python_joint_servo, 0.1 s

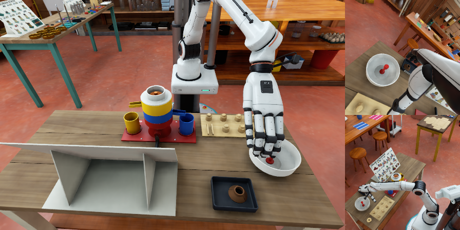R joints -21 20 89 -33 45 24, 714 222 876, -1 0 -100, 100 -2 -1, 136, tips 21 -42 159, 30 174 158, 5 175 159, -18 175 155, -41 171 126. Torso joints 330. Camera 1170 -40 1328, -76 -5 -65, -5 100 -2
arm.servo_j([-0.372, 0.357, 1.549, -0.581, 0.786, 0.416])
arm.gripper.move(0.136)
arm.move_thumb(0.021, -0.042, 0.159)
arm.move_index(0.030, 0.174, 0.158)
arm.move_middle(0.005, 0.175, 0.159)
arm.move_ring(-0.018, 0.175, 0.155)
arm.move_little(-0.041, 0.171, 0.126)
torso.move(0.330)

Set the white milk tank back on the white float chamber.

arm.servo_j([-0.424, 0.439, 1.466, -0.622, 0.797, 0.486])
arm.move_ring(-0.018, 0.175, 0.154)
arm.move_little(-0.042, 0.170, 0.127)
